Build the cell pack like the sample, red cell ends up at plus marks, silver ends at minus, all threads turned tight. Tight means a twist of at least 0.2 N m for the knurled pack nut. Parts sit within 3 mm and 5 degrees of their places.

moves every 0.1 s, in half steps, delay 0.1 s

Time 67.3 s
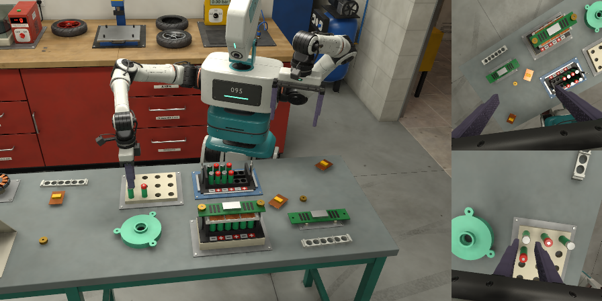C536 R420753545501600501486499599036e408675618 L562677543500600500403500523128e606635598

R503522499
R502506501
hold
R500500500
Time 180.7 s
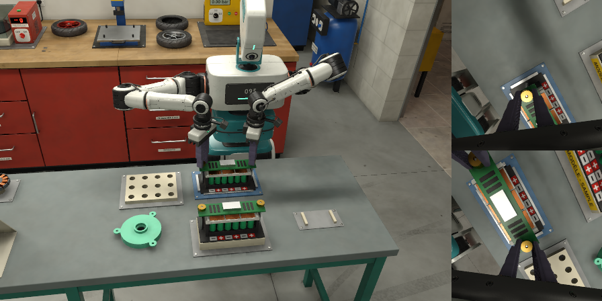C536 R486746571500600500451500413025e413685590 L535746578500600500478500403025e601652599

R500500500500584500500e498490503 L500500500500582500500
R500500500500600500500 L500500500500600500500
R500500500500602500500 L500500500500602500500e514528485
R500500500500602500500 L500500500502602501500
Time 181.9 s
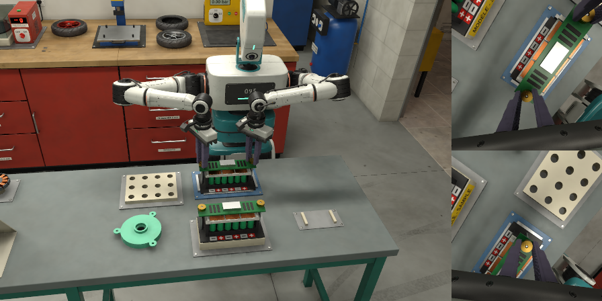C536 R485746571500600500451500587025e413681591 L534746578500600500428500569025e608669591

R500500500502602501500e501490503 L500500500500604500500e506520494
R500500500500602500500 L500500500502604501500
R500500500500604500500 L500500500502602501500
R500500500500604500500e501488503 L500500500500602500500e503518495
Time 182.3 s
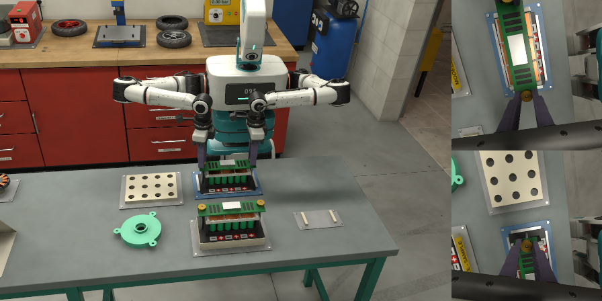C536 R485746571500600500527500596024e413679591 L534747578500600500499500600025e608674589

R500500500500602500500 L500500500500604500500
R500500500500602500500 L500500500500604500500e500516496
R500500500500604500500 L500500500500602500500
R500500500500604500500 L500500500502602501500
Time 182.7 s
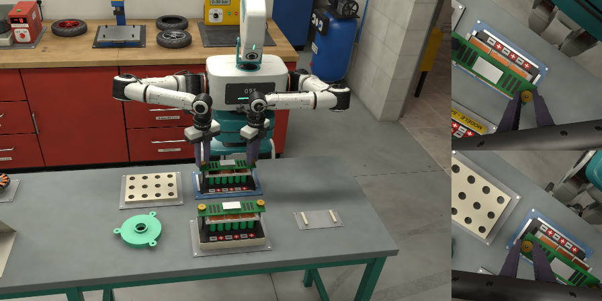C536 R486746571500600500587500549024e413677592 L535747578500600500570500571025e609678588

R500500500500602500500e502486504 L500500500502604501500e502514497
R500500500500602500500 L500500500500604500500
R500500500500604500500 L500500500499604502500
R500500500500604500500 L500500500500604500500e499514497
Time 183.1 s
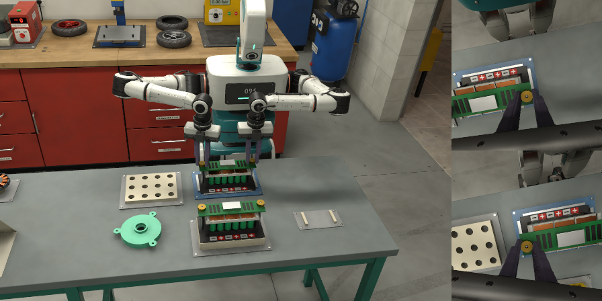C536 R486746571500600500596500472024e413675593 L535747578500600500600500500025e609682587

R500500500500604500500e502486504 L500500500500602500500
R500500500500604500500 L500500500500602500500
R500500500500596500500 L500500500500596500500
R500500500500558500500 L500500500500560500500
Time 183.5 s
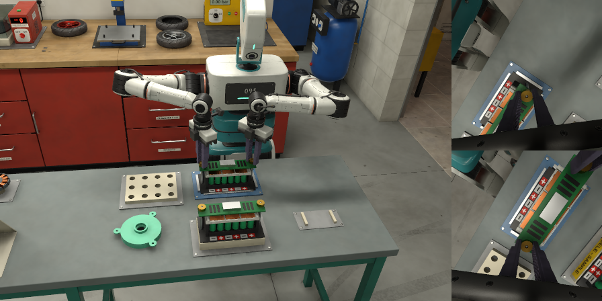C536 R486746571500600500547500412024e414672593 L535747578500600500571500429025e609685586

R500500500500520500500
hold
L500500500502500501500
hold
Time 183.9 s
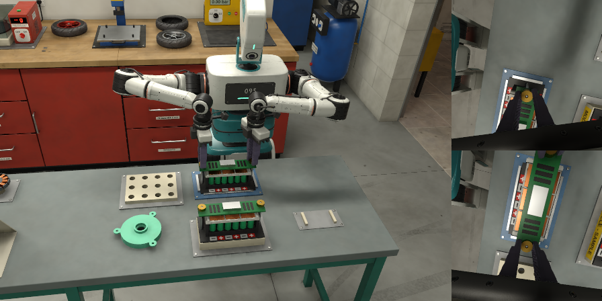C536 R486746571500600500522500403024e414672593 L535747578500600500550500413025e609687586

L500500500500500500500
R500500500500500500510 L500500500500500500510
hold
hold
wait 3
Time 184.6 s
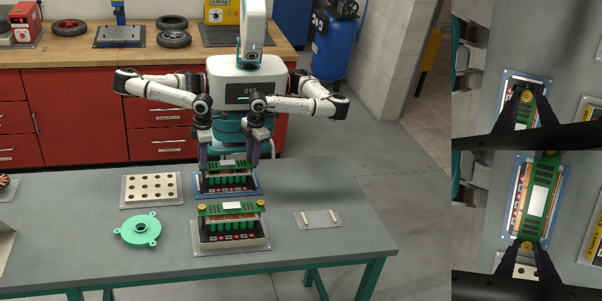C536 R486746571500600500522500402034e414672593 L535747578500600500550500413035e609687586

R500500500500492500500 L500500500500494500500
R500500500500456500500e499500502 L500500500500456500500e501490503
R500500500500416500500 L500500500500416500500
R500500500500400500500 L500500500500400500500
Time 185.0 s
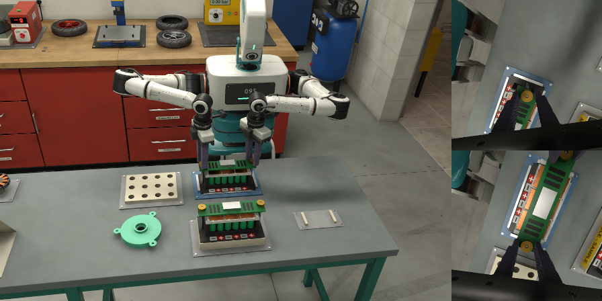C536 R486746571500600500545500410034e414672593 L535747578500600500568500427035e609686586

R498500499500398500500e497510498 L500500500500398500500e501484503
R500500500500396500500 L500500500500398500500
R500500500500396500500 L500500500500396500500
R500500500500398500500e498508499 L500500500500396500500e501482503
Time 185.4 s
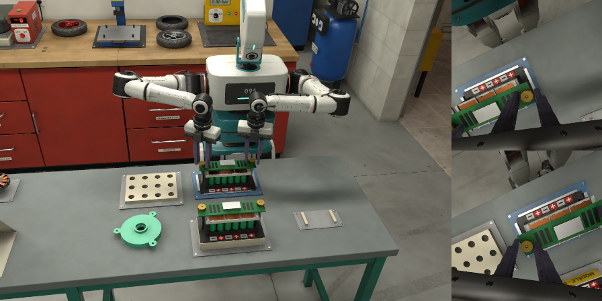C536 R486746571500600500595500469034e414674593 L535747578500600500600500497035e609683587

R500500500500398500500 L500500500500398500500
R500500500500396500500 L500500500500398500500
R500502500500396500500 L500500500500396500500e497478505
R500500500500396500500 L500500500501396498500
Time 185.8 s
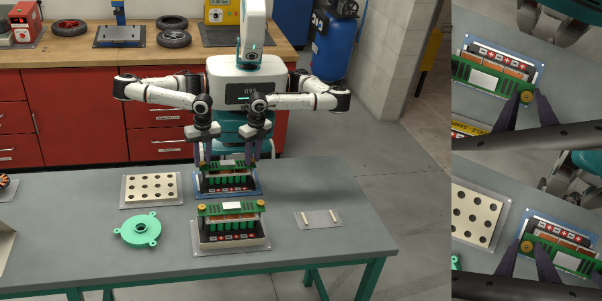C536 R486746571500600500589500546034e413677592 L535747578499600500573500569035e609680588

R499500502500396500500e497504501 L500500500501398498500
R500500500500398500500 L500500500500398500500
R500500500500398500500 L500500500500398500500e500478507
R500500500500396500500 L500500500500396500500
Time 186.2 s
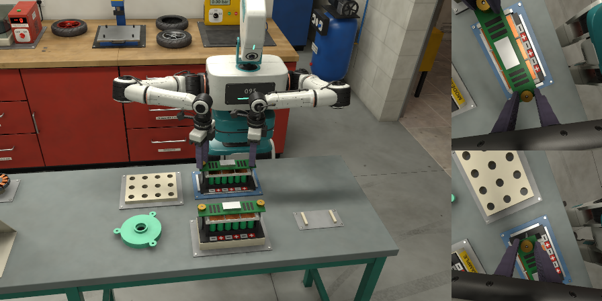C536 R485746571500600500530500595034e413678591 L534747578500600500502500600035e609675589

R500500500500396500500 L500500500500396500500
R500500500500398500500e499504497 L502500501500398500500e497474510
R500500500500398500500 L500500500500398500500
R500500500500396500500 L500498500500398500500
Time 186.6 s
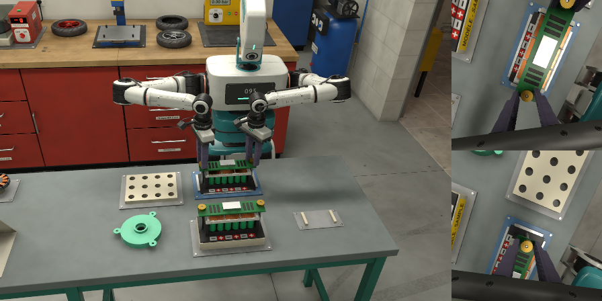C536 R486746571500600500453500588034e413680591 L535747578500600499430500572035e608670591

R500500500500396500500e501506498 L500500500500396500500
R500500500500398500500 L500500500500396500500
R500500500500398500500 L499500502500398500500e491472511
R500500500500396500500 L500500500500398500500
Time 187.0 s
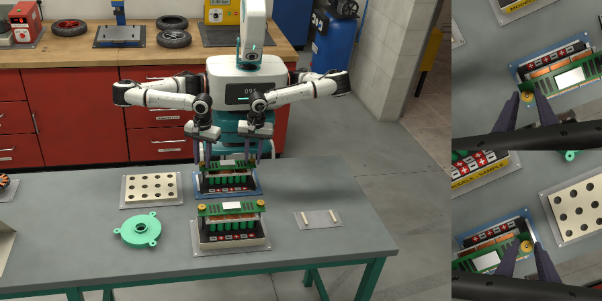C536 R486746571500600500404500529034e413682591 L535747578500600499400500501035e607665592

R500500500500396500500 L500500500500398500500e490470513
R500500500500396500500 L500500500500396500500
R500500500500398500500e501502498 L500500500500396500500e488470516
R500500500499398502500 L500500500502398501500
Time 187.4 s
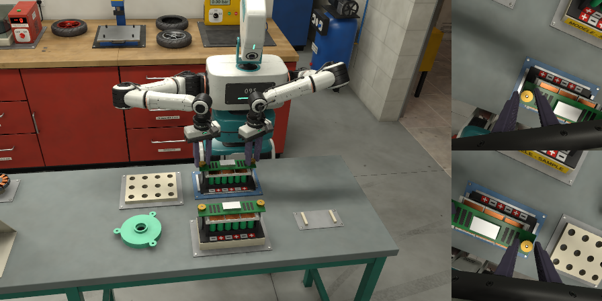C536 R486746571500600500413500452034e413684590 L535747578501600500429500429035e604658595

R500500500499404502500 L500498500500406500500
R500500500500440500500 L500500500500442500500
L500500500500480500500
R500500500500498500500
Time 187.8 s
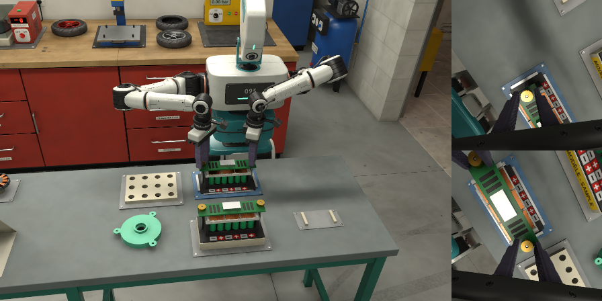C536 R485746571500600500451500413034e413686590 L535747578500600500477500403035e602653598

hold
R500500500500500500478 L500500500500500500478
hold
hold
hold
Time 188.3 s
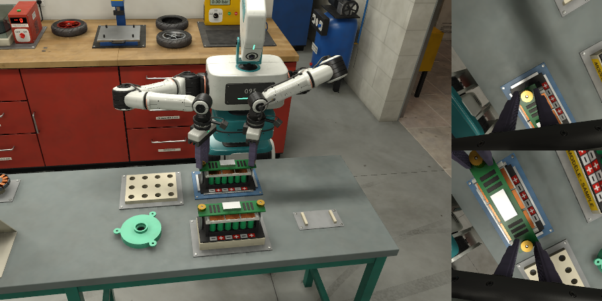C536 R485746571500600500452500412034e413686590 L535747578500600500478500403025e602653598

hold
hold
R500500500500508500500 L500500500500508500500
R500500500500546500500 L500500500500546500500e506508494
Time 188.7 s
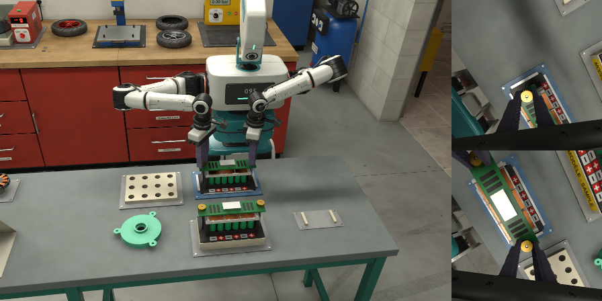C536 R485746571500600500451500413024e413686590 L535747578500600500477500403025e602653598

R500500500500586500500 L500500500500586500500
R500500500500602500500e501488503 L500500500500604500500
R500500500500606500500 L500500500502606501500
R500500500500606500500 L500500500502606501500e513528487
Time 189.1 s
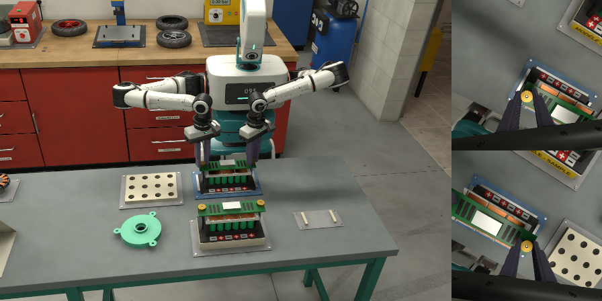C536 R486746571500600500409500459024e413684590 L535747578501600500423500436025e604658595

R500500500500606500500 L500500500502606501500
R500500500500606500500 L500500500500606500500
R498500499500606500500e501488503 L500500500500606500500e508526491
R498500499500608500500 L500500500500606500500
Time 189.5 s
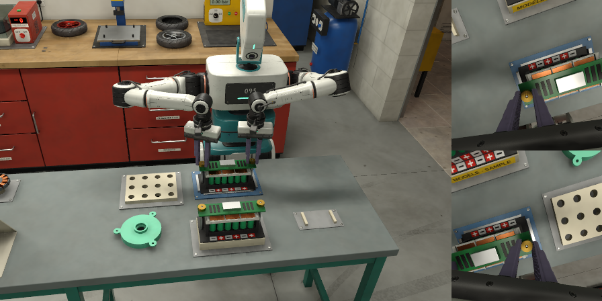C536 R486747571500600500408500538024e413683590 L535747578500600500401500512025e607665592

R498500499500608500500 L500500500500606500500e508526491
R498500499500606500500 L500500500502606501500
R498500499500606500500e501490503 L502500501502608501500e509524494
R498500499500608500500 L502500501500608500500
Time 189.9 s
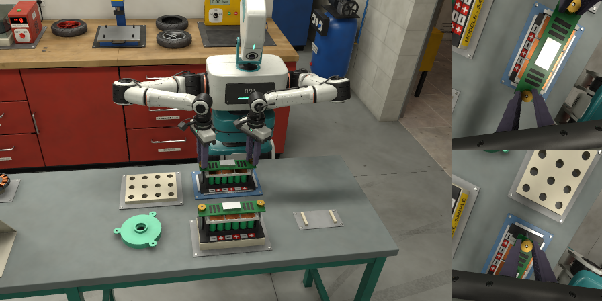C536 R486747571500600500465500594024e413681591 L534747578500600500441500580025e608670590

R498500499502608501500 L500500500500606500500e506520494
R498500499502606501500 L500500500500606500500
R500500500500606500500e501488503 L500500500500608500500e503520495
R499500502500608500500 L500500500500608500500
